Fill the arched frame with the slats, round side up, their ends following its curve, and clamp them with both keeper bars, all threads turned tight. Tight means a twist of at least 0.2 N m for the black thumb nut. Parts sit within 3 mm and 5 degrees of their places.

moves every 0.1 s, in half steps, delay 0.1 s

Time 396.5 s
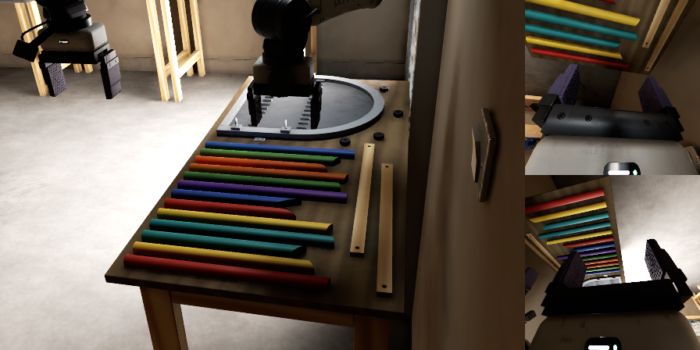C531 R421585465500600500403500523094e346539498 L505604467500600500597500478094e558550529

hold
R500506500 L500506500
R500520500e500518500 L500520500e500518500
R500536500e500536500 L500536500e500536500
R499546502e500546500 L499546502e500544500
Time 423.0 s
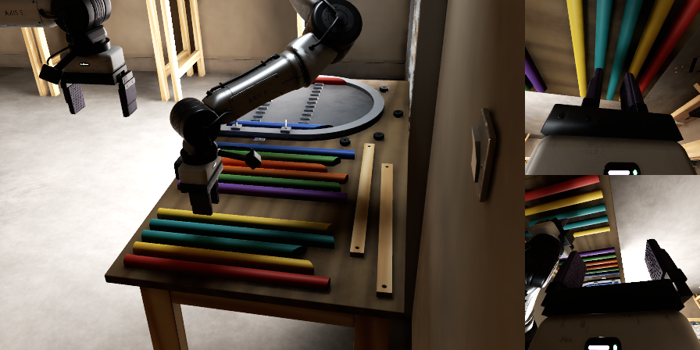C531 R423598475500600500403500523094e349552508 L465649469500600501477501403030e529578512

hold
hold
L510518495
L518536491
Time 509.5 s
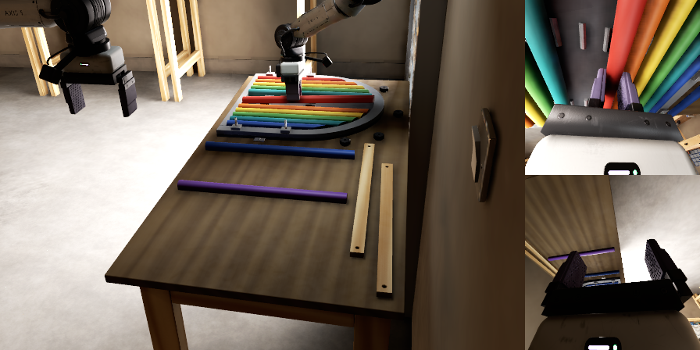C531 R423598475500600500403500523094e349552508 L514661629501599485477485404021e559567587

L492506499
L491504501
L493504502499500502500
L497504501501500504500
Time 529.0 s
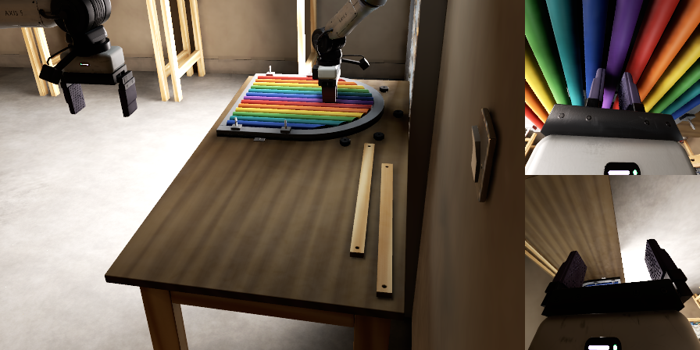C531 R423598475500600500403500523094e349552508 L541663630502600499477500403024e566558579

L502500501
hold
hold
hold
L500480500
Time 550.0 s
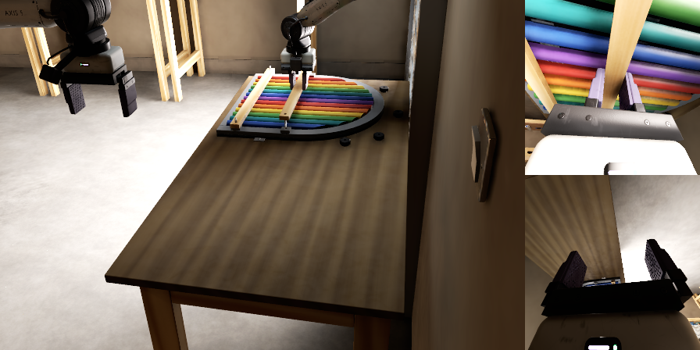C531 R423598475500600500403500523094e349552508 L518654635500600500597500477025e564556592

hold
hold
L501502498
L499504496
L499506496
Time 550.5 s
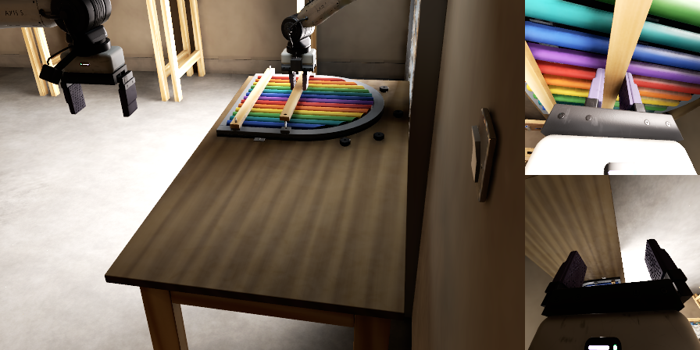C531 R423598475500600500403500523094e349552508 L518654635500600500597500477025e564556592

L501508498
L500510500
L500510500
L500512500
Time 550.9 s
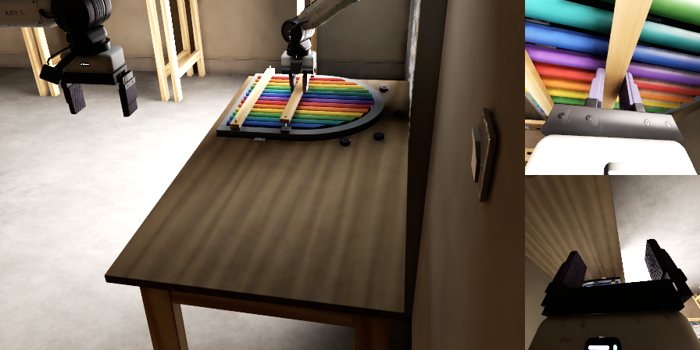C531 R424598475500600500403500523094e349552508 L518656634500600500597500477025e564557592

L500512500
L498510499
L498508499
L500510500
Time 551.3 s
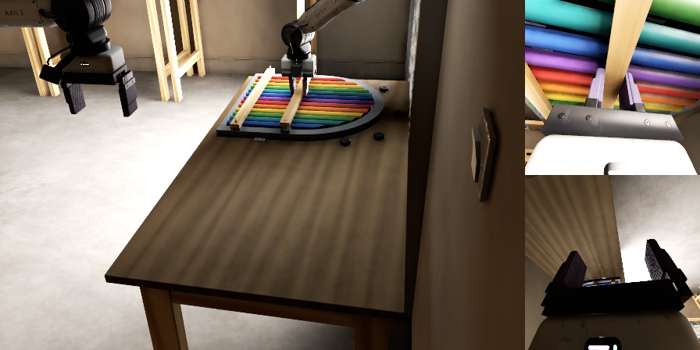C531 R423598475500600500403500523094e349552508 L518659634500600500597500477025e563558592

L501512498
L501510498
L501508498
L500506500
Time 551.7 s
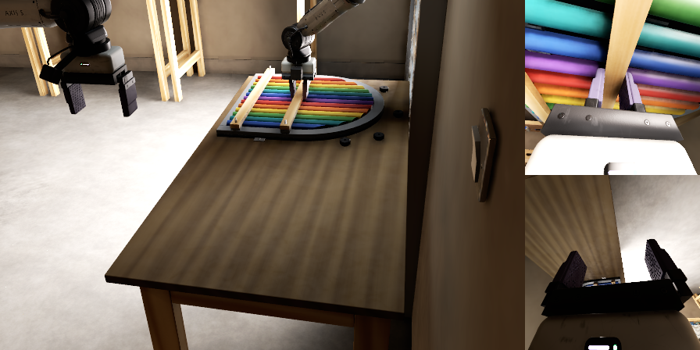C531 R423598475500600500403500523094e349552508 L518661634500600500597500477025e562559593

hold
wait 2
L501500498500500500510
L500500500500500500507
hold
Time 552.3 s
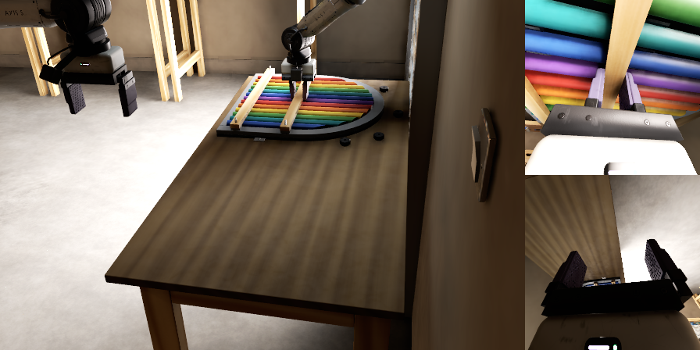C531 R423598475500600500403500523094e349552508 L518661634500600500597500477025e562559593

hold
L500500500
hold
L500488500500500500504
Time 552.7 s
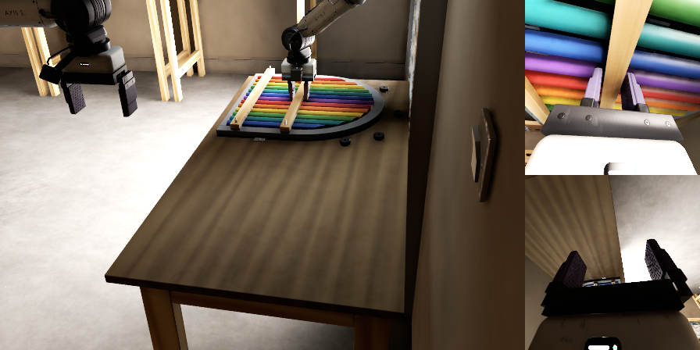C531 R423598475500600500403500523094e349552508 L518661634500600500597500478032e562559593

L501468498
L511456497500514500500
L528456496500538500500
L546466494500566500500
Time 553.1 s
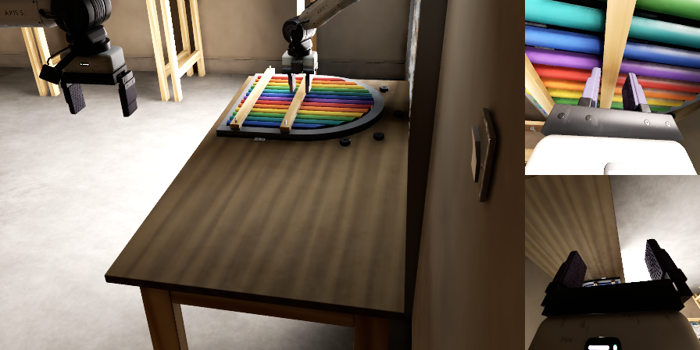C531 R423598475500600500403500523094e349552508 L520654634500600500595500470036e564556591

L560484490498590499500e519488454
L566498490499602502500
L569502488500604500500
L571500489500604500500
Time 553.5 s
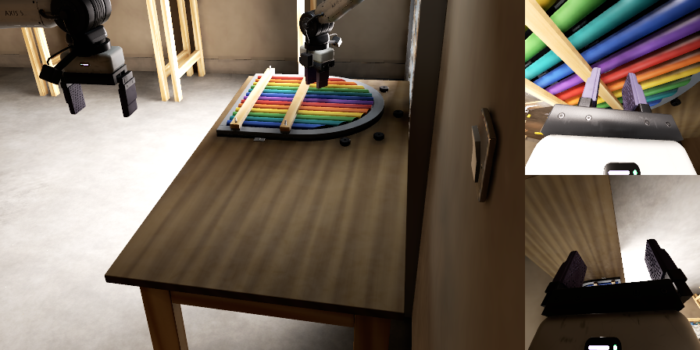C531 R423598475500600500403500523094e349552508 L533651632500600500554500416036e569552582

L570500491500606500500
L571500489500606500500
L571500489500604500500
L571500489500604500500
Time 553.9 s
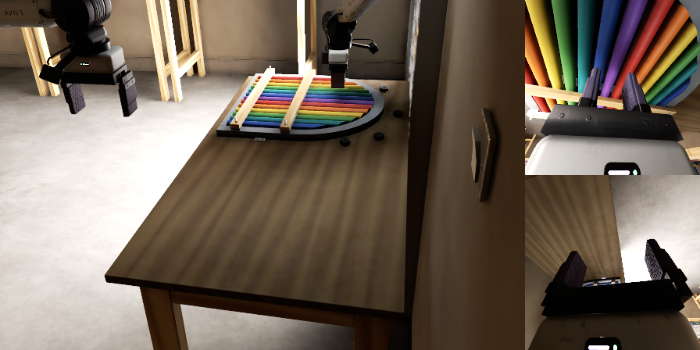C531 R423598475500600500403500523094e349552508 L549651630500600500477500403036e571550575

L571500489500606500500e504496474
L571498489501606498500
L571500487498604499500
L568500490500604500500
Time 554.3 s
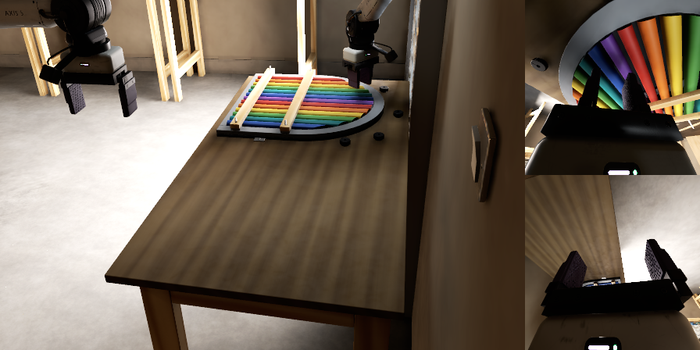C531 R423598475500600500403500523094e349552508 L564651627500600500414500450036e572548570

L568500490501604498500
L556504490500584500500
L535512494500552500500
L515514499500526500500
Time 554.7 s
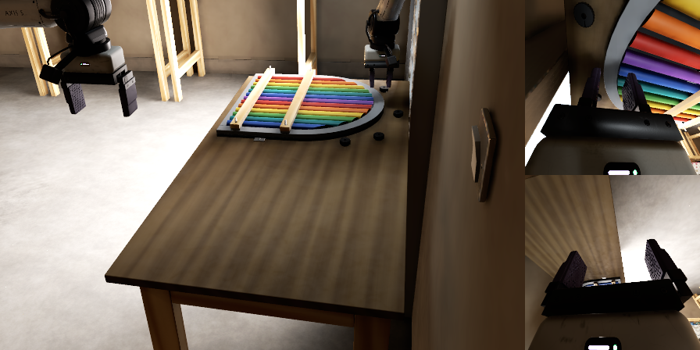C531 R424598475500600500403500523094e349552508 L578652625500600500401500516036e573547568

hold
L502500501
hold
hold
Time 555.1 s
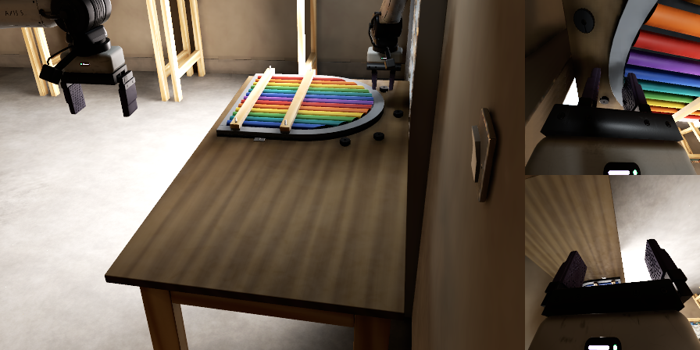C531 R423598475500600500403500523094e349552508 L579653626500600500403500523036e572548569

L500500500 B496500500
B484500500
B469500500
B455500499
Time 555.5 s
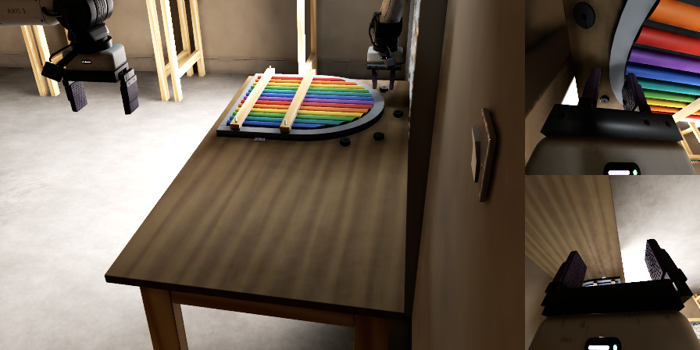C531 R424598479500600500403500523094e349552511 L580654629500600500403500523036e573548572

B448500499
B447500499
B453500499
B465499500
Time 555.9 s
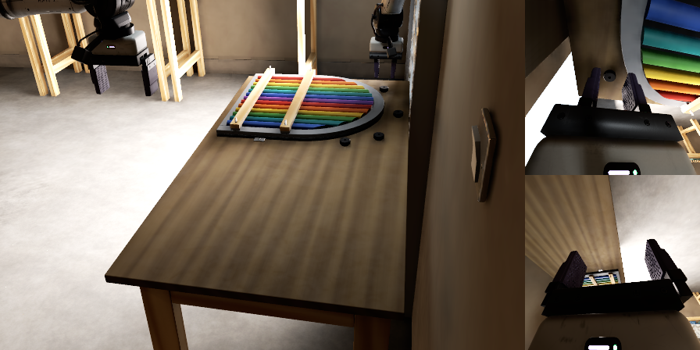C531 R429598502500600500403500523094e354552532 L585653652500600500403500523036e578548592

B481499500
hold
hold
hold
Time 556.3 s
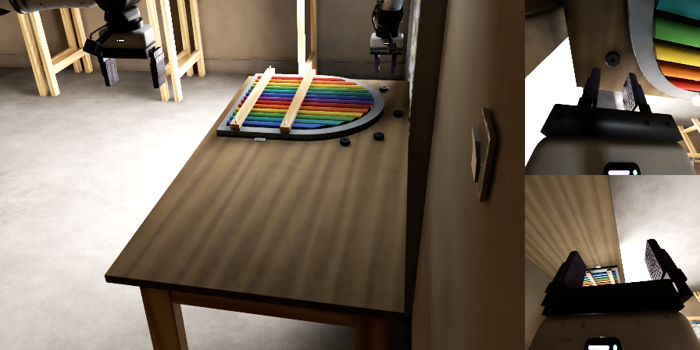C531 R431598509500600500403500523094e356552542 L587653658500600500403500523036e580548602

hold
hold
hold
hold
L499518502
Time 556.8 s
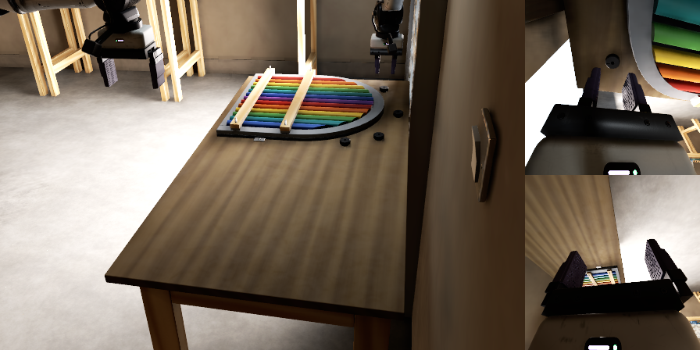C531 R430598508500600500403500523094e356552541 L587653658500600500403500523036e580548601

L499536502
L497548501
L500550500
L500548500
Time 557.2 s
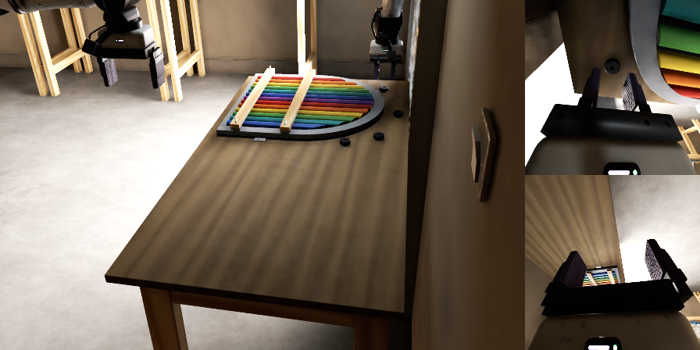C531 R430598508500600500403500523094e356552542 L586660658500600500403500523036e577553604

L500540500
L500526500
hold
L501502498
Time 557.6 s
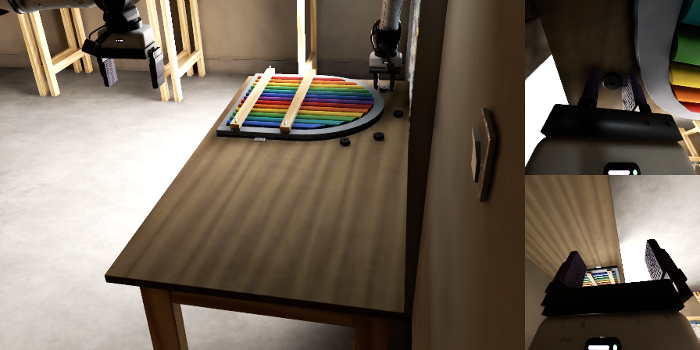C531 R430598508500600500403500523094e356552542 L586669658500600500403500523036e574560608

L501500498500500500464
L500502500
hold
hold
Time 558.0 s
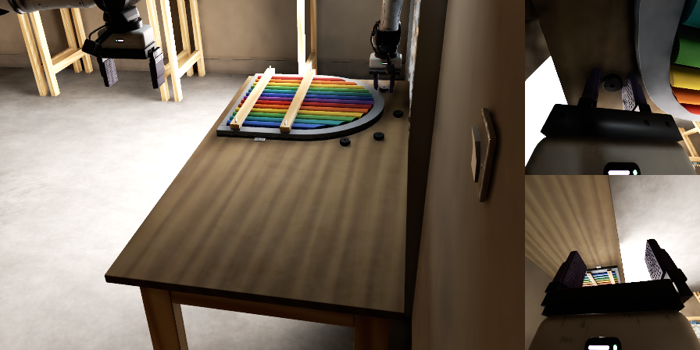C531 R430598508500600500403500523094e356552542 L586669658500600500403500523036e573560608

hold
hold
hold
hold
L500478500
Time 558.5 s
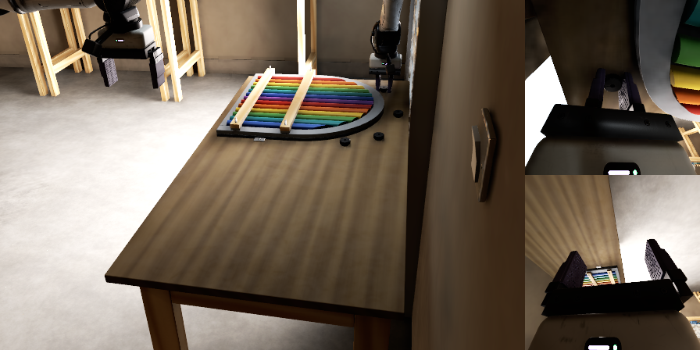C531 R430598508500600500403500523094e356552542 L586669658500600500403500523024e573560608

L500454500
L497428503
L487418506500492500500
L475440513500458500500
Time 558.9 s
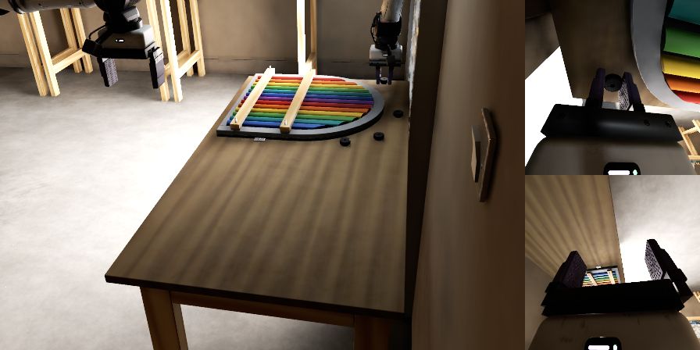C531 R431598508500600500403500523094e356552542 L586660659500600500403500523024e577553604

L462472519500420500500
L450492526500400500500
L445498527500396500500
L445500529500398500500e493514521
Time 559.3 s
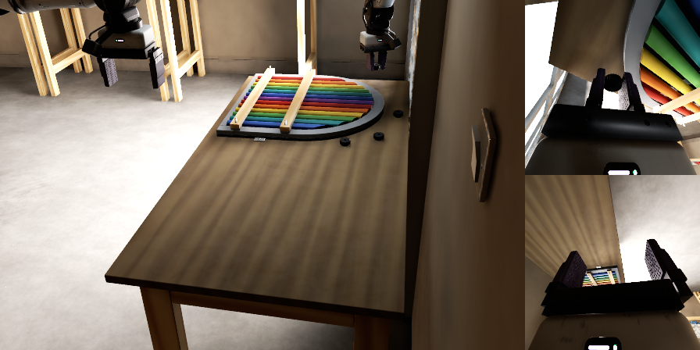C531 R430598508500600500403500523094e356552542 L578651662500600500404500472024e580547604

L444502530500398500500e491516522
L443502528500396500500
L445500529500396500500
L445500529500396500500
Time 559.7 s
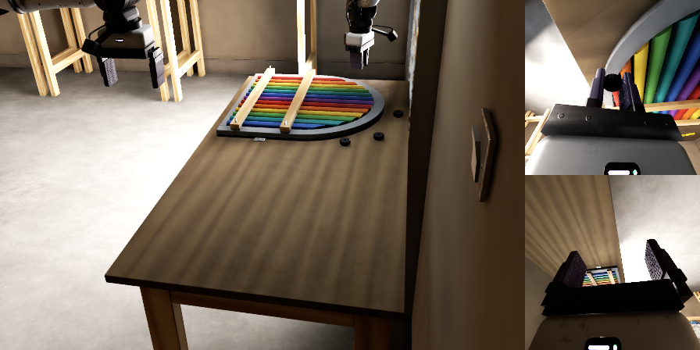C531 R430598508500600500403500523094e356552542 L566651669500600501453501412024e578550609

L444500530500396500500
L444500530500396500500
L445500529500398500500e487512536
L445500529500398500500
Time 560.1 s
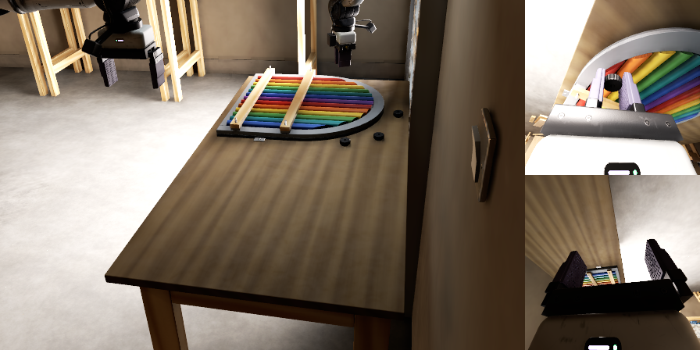C531 R430598508500600500403500523094e356552542 L554651675500600500530500405024e576551617

L445500529500396500500
L444498530500396500500
L445498529500398500500
L447500527500398500500e480506542
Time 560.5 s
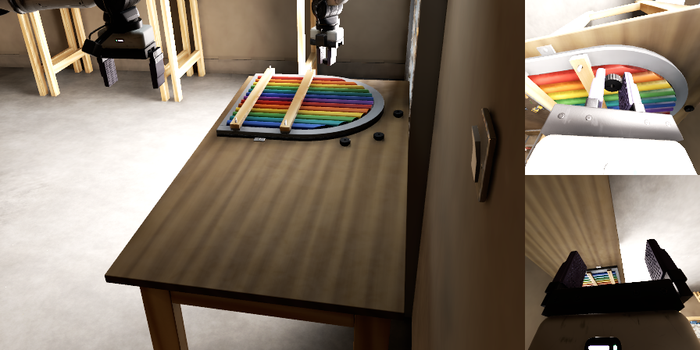C531 R431598508500600500403500523094e356552542 L541651681500600500589500454024e572553626

L454502525500406500500
L467512517500436500500
L480518510500468500500
L491514503500488500500
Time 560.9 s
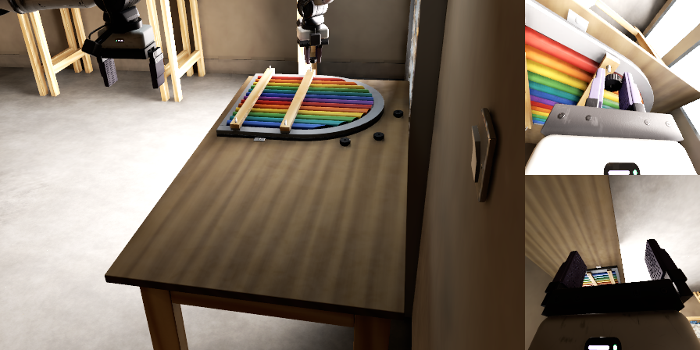C531 R430598508500600500403500523094e356552542 L531652686500600500598500518024e568554635

L498504499500496500500
hold
hold
hold
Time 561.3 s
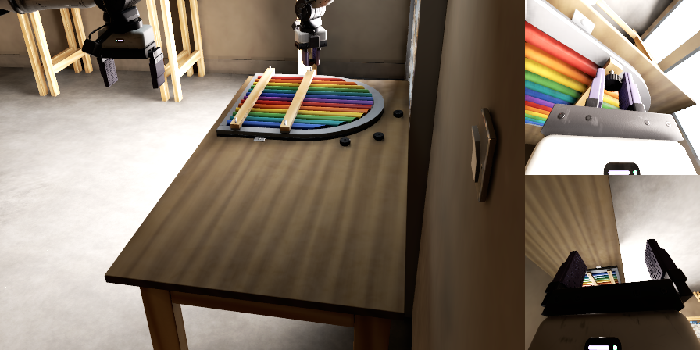C531 R430598508500600500403500523094e356552542 L530654687500600500597500524024e567555636

L501502498
L499504496
L499506497
L500506500
L500508500
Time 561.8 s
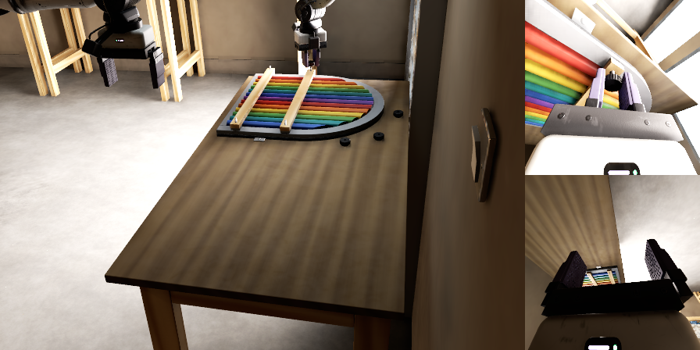C531 R430598508500600500403500523094e356552542 L530655686500600500597500524024e567555636

L500508500
L500508500
L500506500
L500506500
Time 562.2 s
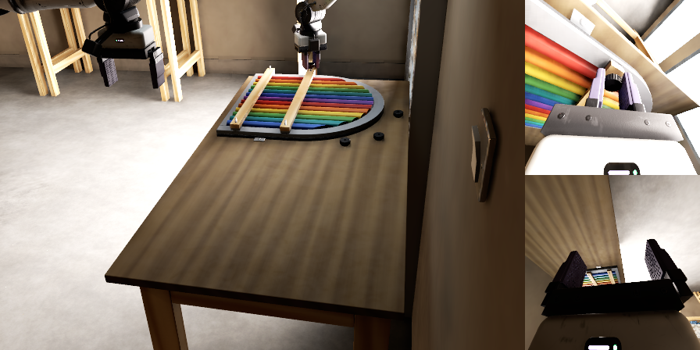C531 R430598508500600500403500523094e356552542 L530657686500600500597500524024e566556637

L500506500500508500500
L500504500500546500500
L500502500500588500500
L499500502500606500500e498520479
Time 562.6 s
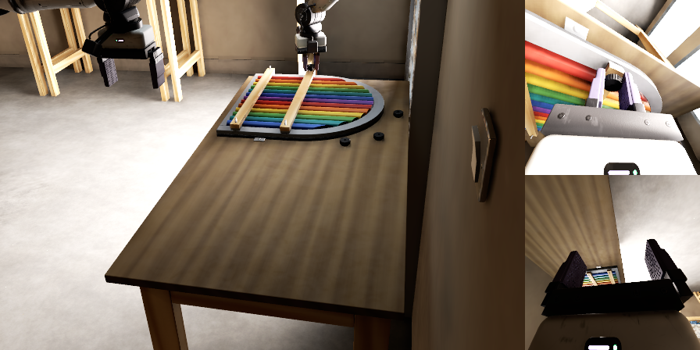C531 R430598508500600500403500523094e356552542 L530658686500600500600500500024e566557636

L500500500500608500500
L500500500500608500500
L502500501500610500500
L502500501500610500500e495522477
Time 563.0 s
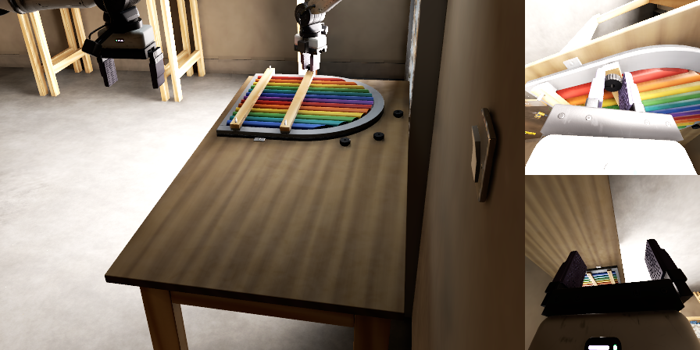C531 R430598508500600500403500523094e356552542 L530658686500600500567500426024e565561632

L502500501500610500500
L502500501500610500500
L502500501500610500500
L503500499500610500500e492522479
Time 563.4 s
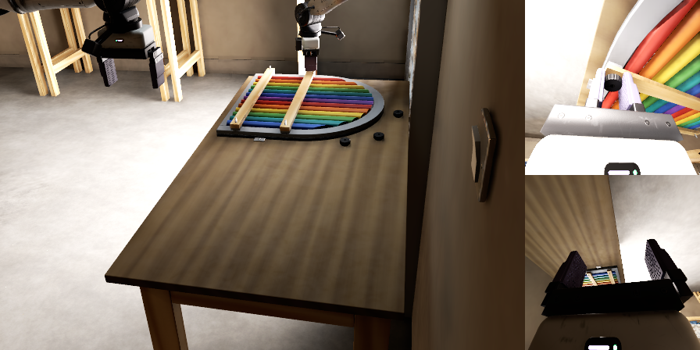C531 R430598508500600500403500523094e356552542 L530658686500600500490500401024e564566628

L503500499500610500500
L503500499500608500500
L503500499500608500500
L501500498500610500500e488524479
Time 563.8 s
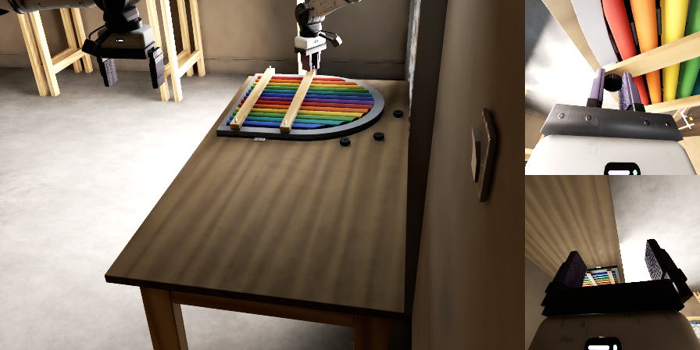C531 R430598508500600500403500523094e356552542 L530658687500600500420500440024e562570624

L501500498500610500500
L501500498500610500500
L501500498500610500500
L501500498500610500500e481526479
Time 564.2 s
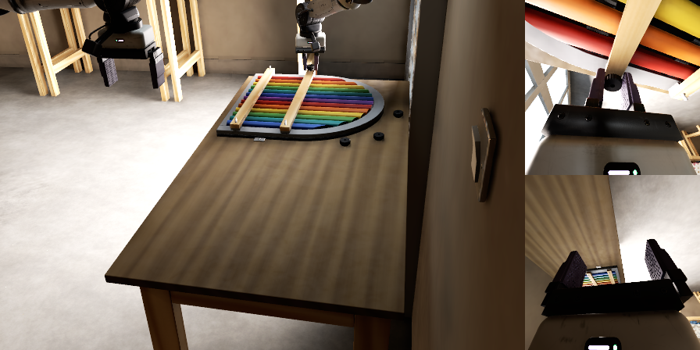C531 R430598508500600500403500523094e356552542 L530658687500600500402500520024e560575620

L501500498500610500500
L499500497500610500500e490512491
L499500497500610500500e497506497
L499498497500608500500e501502498
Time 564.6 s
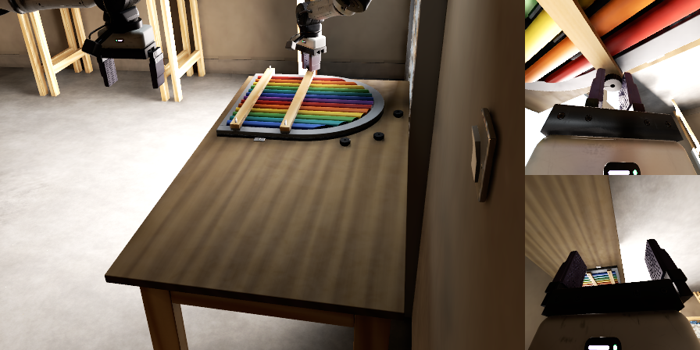C531 R431598508500600500403500523094e356552542 L530658686500600500449500586024e557579616

L499496497500608500500e506496502
L498492499499610502500
L498490499499602502500e501498498
L498490499500564500500e507490504
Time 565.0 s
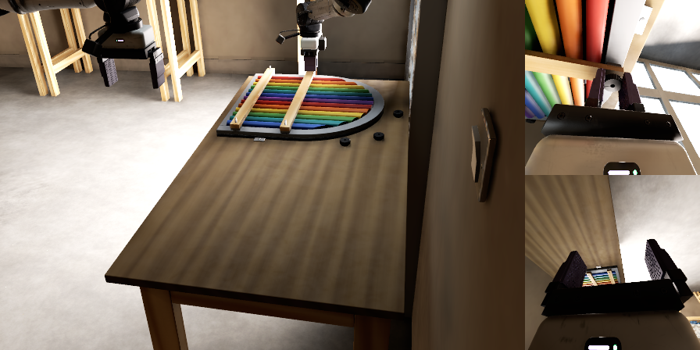C531 R430598508500600500403500523094e356552541 L530658686500600500529500596024e556580615

hold
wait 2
L501500498500500500500
hold
hold
